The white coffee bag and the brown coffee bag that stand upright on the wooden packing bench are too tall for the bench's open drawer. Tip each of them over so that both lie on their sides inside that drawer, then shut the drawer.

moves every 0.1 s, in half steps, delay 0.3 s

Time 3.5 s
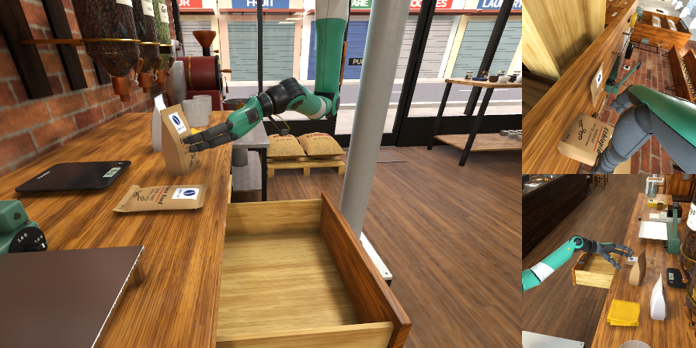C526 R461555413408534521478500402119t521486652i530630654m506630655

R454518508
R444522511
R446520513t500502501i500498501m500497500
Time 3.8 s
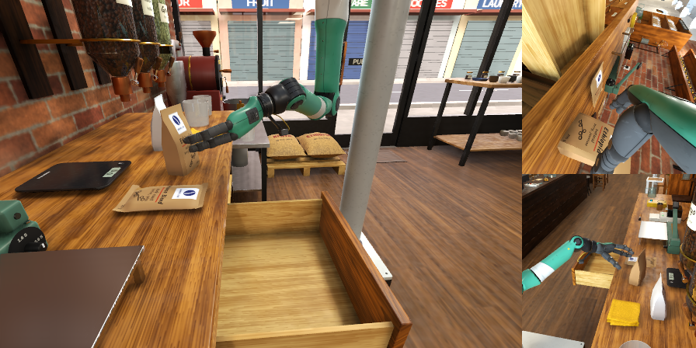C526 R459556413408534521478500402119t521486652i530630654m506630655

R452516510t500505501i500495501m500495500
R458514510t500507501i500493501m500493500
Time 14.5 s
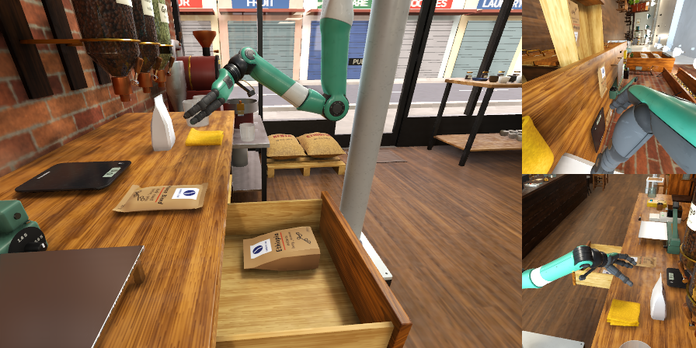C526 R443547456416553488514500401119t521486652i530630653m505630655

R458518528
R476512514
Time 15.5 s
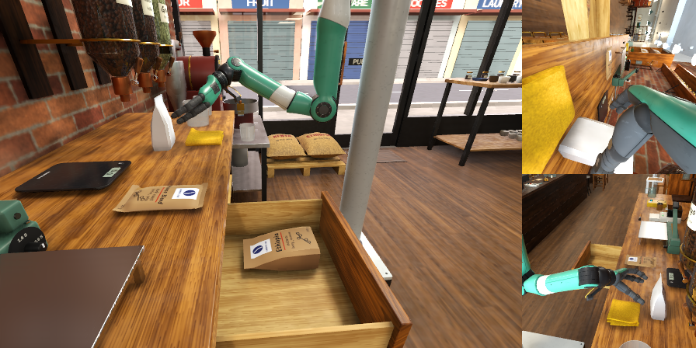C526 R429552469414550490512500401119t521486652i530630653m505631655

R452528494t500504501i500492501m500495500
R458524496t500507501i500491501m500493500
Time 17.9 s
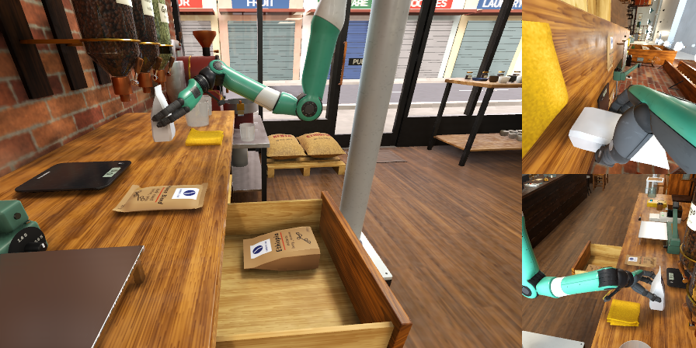C526 R415550461415551490511500401072t522509654i530601655m506603654

R559476415500502476500t500515500i500489499
R565484417500502472500t500514500m500497500
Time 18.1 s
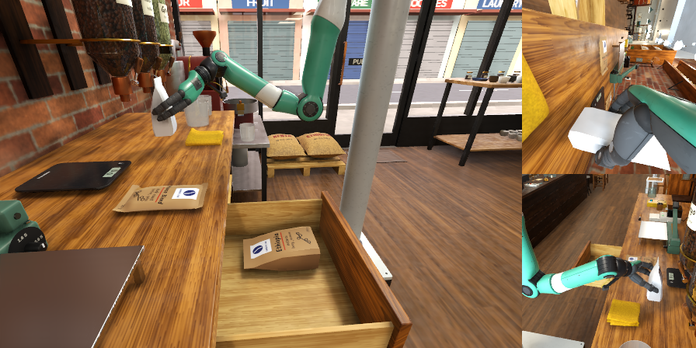C526 R420544453417555491511500401072t522508653i530600655m506602654

R569492423498504472500
R571496427498504470500
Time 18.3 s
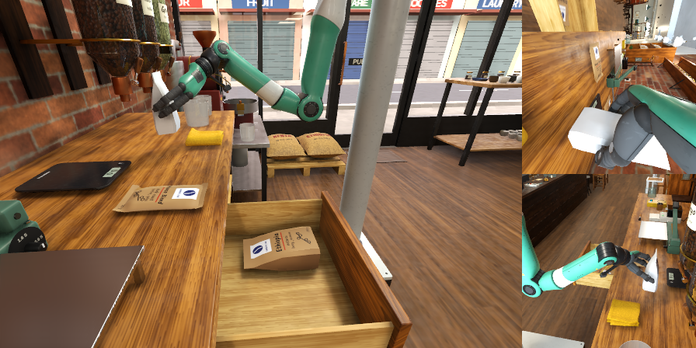C526 R426541444422562492509499400072t522508653i530600655m506601654

R573502427498502468500
R573506427498504466500
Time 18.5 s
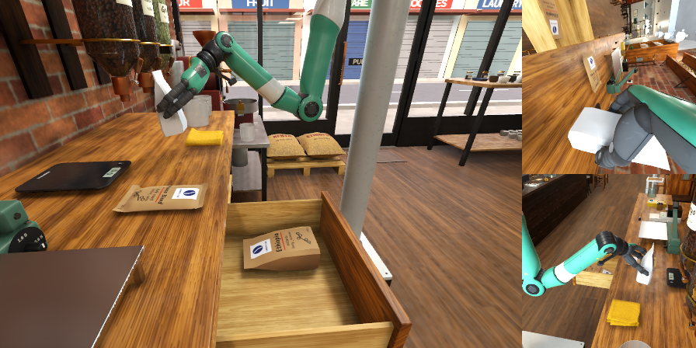C526 R436541433430572494507498400073t522508653i530600655m506602655

R575510429498504464500i499490499
R575510431498504464500
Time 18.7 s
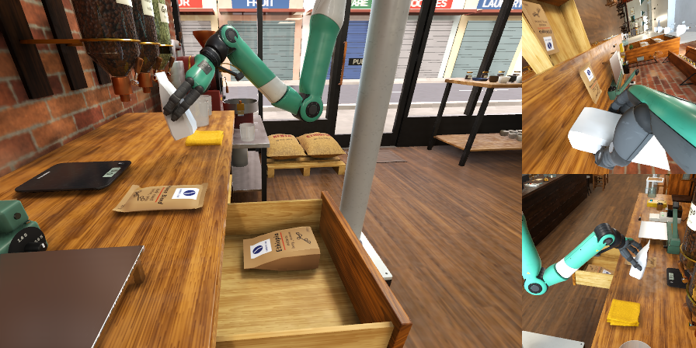C526 R442541427437577494505497400073t522508653i530600655m506602655

R573512433498504464500
R573516431498504462500
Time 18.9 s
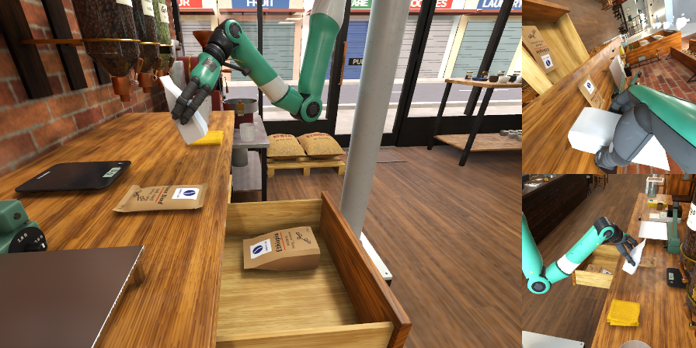C526 R451542419447585495502496400073t522508653i530600655m506602655

R573518431498504462500
R571520433498504462500
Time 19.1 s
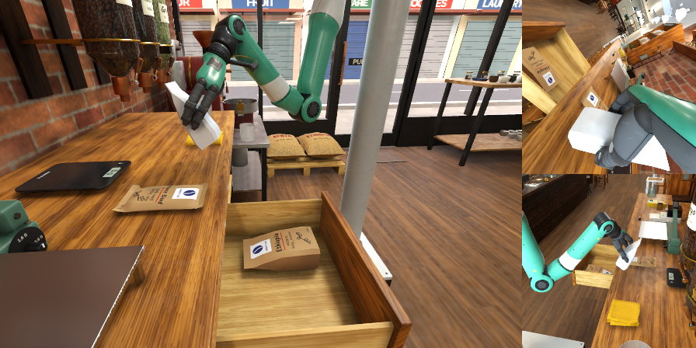C526 R460544411459591496500495400073t522508653i530600655m506602655

R571522431498504464500
R569524429498506464500
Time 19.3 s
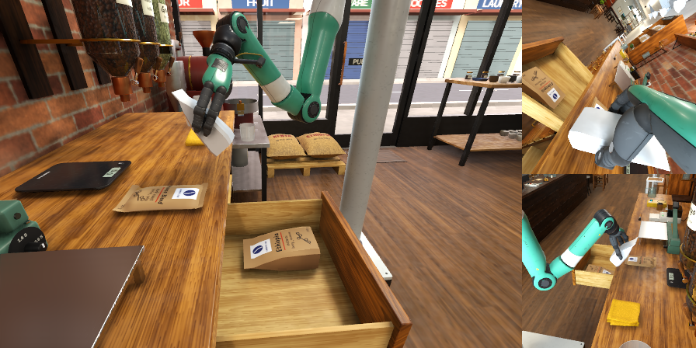C526 R471547402475597496496495400073t522508653i530600655m506602655

R567526429496506464500
R565528429496504464500
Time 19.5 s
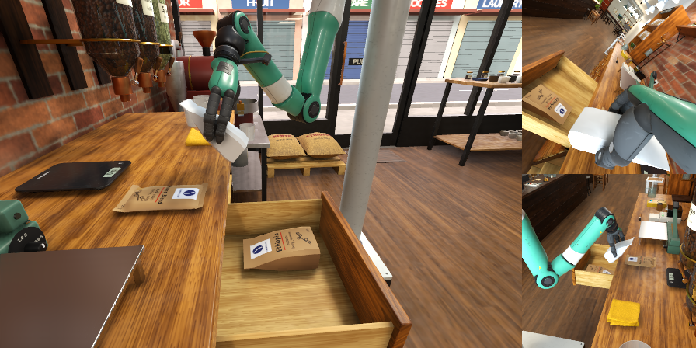C526 R477549396486599496495496400073t522508653i530600655m506602655

R563530427496504464500
R559532423496506466500
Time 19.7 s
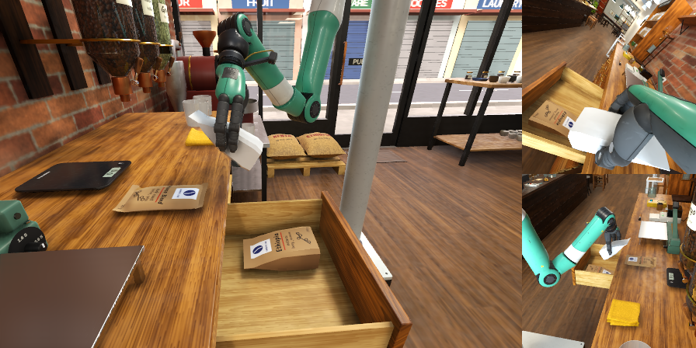C526 R486552388499600496491496400073t521508653i530600655m506602655

R555536421496506468500
R551538420496504470500
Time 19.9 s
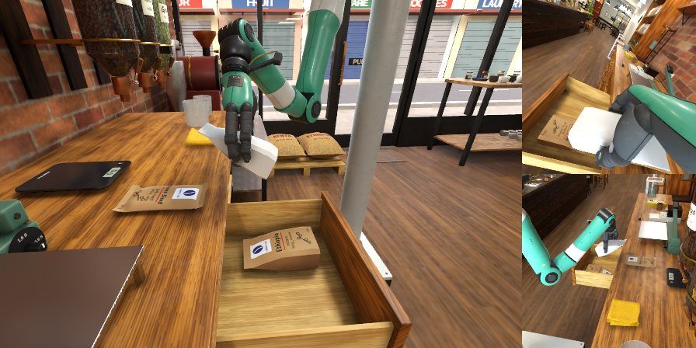C526 R495556378515599495489497401073t521508653i530600655m506602655

R545542416496504474500
R539546414498504476500
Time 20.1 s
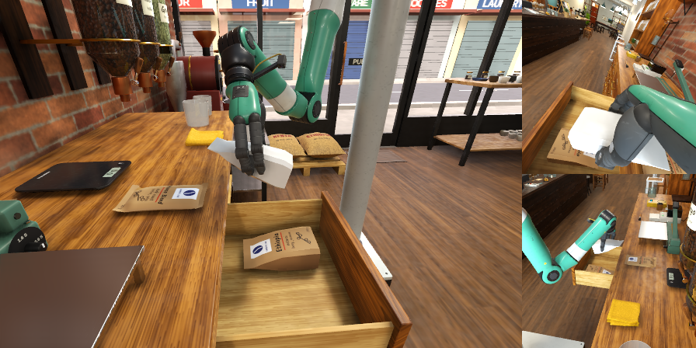C526 R501559372524597495487498401073t521508653i530600655m506602655

R533548414496504478500
R525550414496504480500
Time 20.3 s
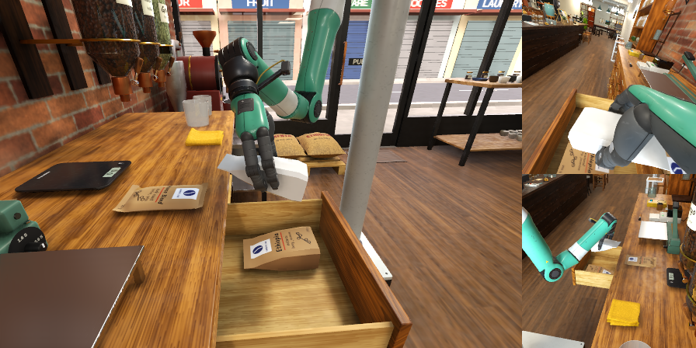C526 R508564360537593494485499401073t521508653i530600655m506602655

R519552422496504488500
R511550434
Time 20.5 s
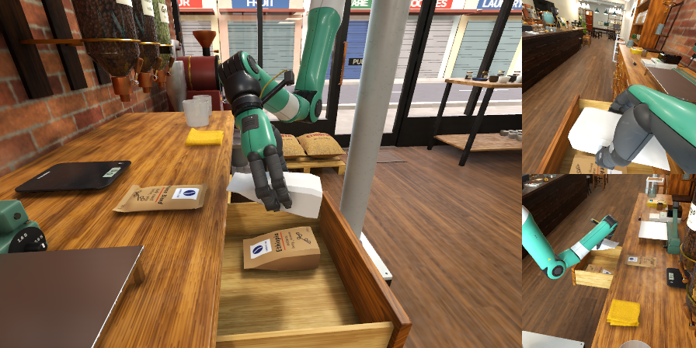C526 R512568353543590494484501401073t521508653i530600655m506602655

R506548452
R500544466t502514500
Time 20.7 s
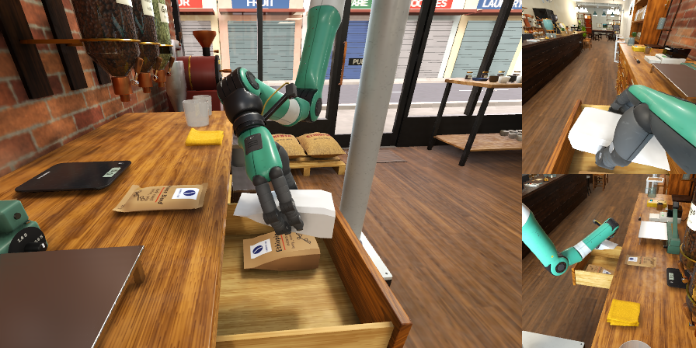C526 R515574344549587493483501401073t521508653i530600655m506602655

R496526484
R496508496
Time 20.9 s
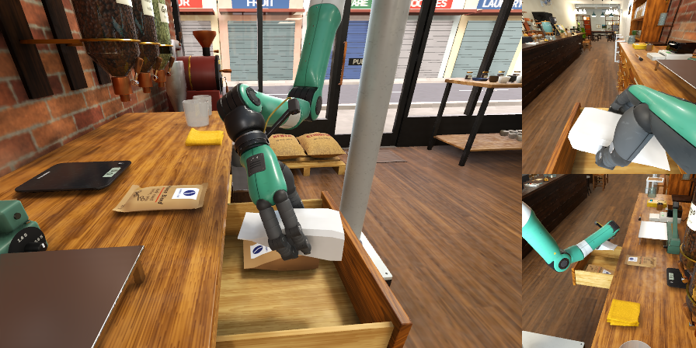C526 R517579337550586492483501402073t521508653i529600655m506602655

hold
hold
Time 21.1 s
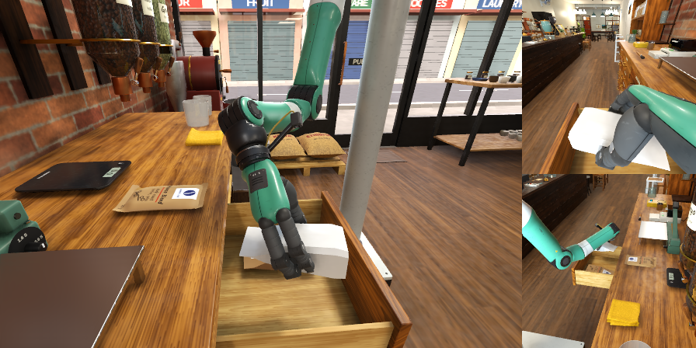C526 R517584334550586492483501402073t521508653i529600655m506602655

hold
hold
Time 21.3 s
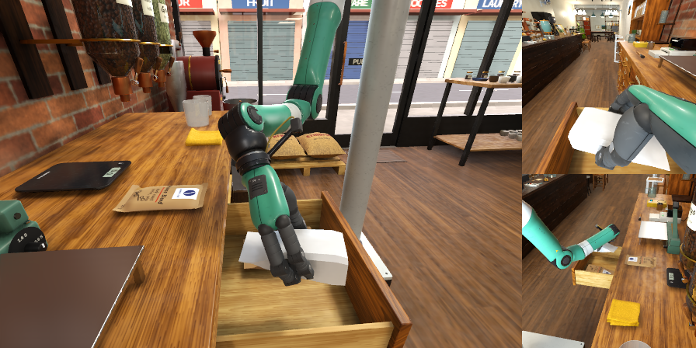C526 R517584334549587491482500402073t521508653i529600655m506602655

R498524500
R500550500
R500566500
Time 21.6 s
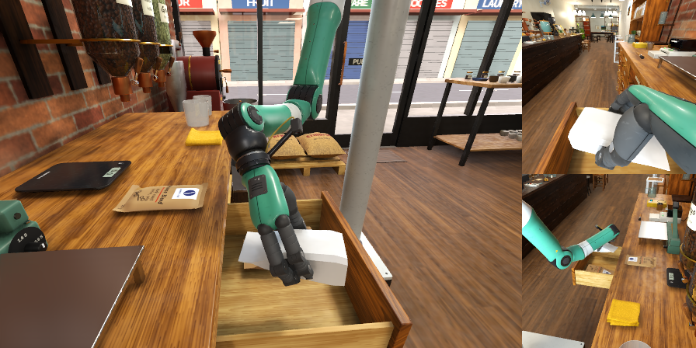C526 R516584334549587491482500402073t521508653i529600655m506602655

R500568500
R498564502
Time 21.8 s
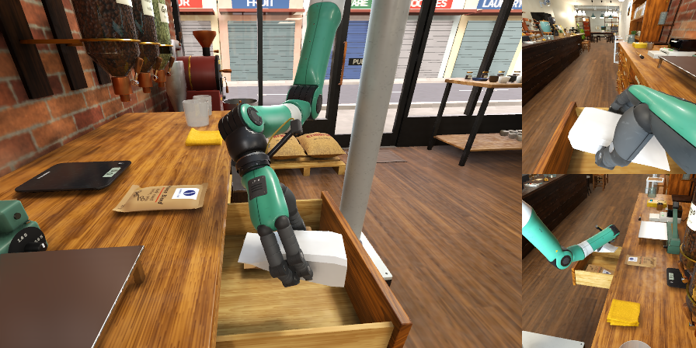C526 R516588334549587491482500402073t521508653i529600655m506602655

R498556500
R498546500
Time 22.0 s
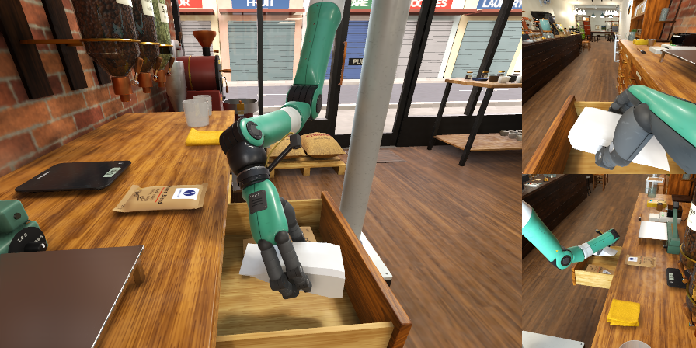C526 R516596334549587491482500402073t521508653i529600655m506602655

R500538500
R500530502
